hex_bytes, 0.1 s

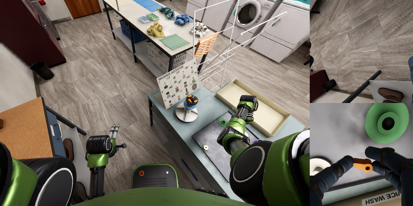R 613 842 356, 2 100 5, -37 -4 93, 18, tips 0 -18 145, 12 13 145, -12 20 147. L -234 722 208, -1 77 64, 1 64 -77, 126, tips 0 75 145, 12 -74 147, -12 -74 147. Base. Camera 915, 0 84 54, 100 0 0

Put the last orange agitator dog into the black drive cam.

89A88177B6E170B921F91800800800800800800800800800800800800800800800000800800800800800800800800800800800800
